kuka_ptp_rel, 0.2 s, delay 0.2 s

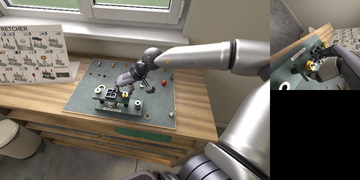R joints 145 53 34 119 133 37 148, 436 -97 925, 0 0 -100, 41 91 0, 19, tips 9 23 104, 21 54 106, 6 55 106, -8 36 47. Torso joints 683. Base. Head -20 51. Camera 123 -27 1350, 59 -21 -78, -34 -94 0

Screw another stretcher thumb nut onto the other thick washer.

PTP_REL {A1 -0.22, A2 -0.28, A3 0.31, A4 -0.26, A5 0.19, A6 0.41, A7 -0.31}
GRIP(6.6)
SET_thumb({thumb_x -4.5, thumb_y -21.2, thumb_z 6.1})
SET_index({index_x 3.0, index_y 14.1, index_z 4.0})
SET_middle({middle_x 1.0, middle_y 12.0, middle_z 4.0})
